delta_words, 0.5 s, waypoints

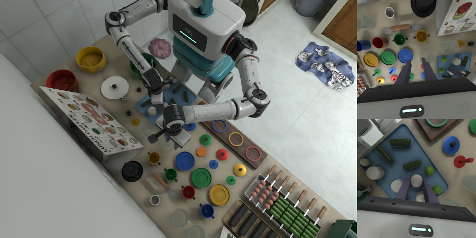R -38 1011 528, 17 99 1, 1 1 -100, 39. L 8 867 280, 0 100 0, -73 1 69, 36. Base. Camera 1045, 3 91 41, 100 -4 0

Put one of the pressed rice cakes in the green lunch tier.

R up 90 tipleft 1 close 1 L right 0 B500500500
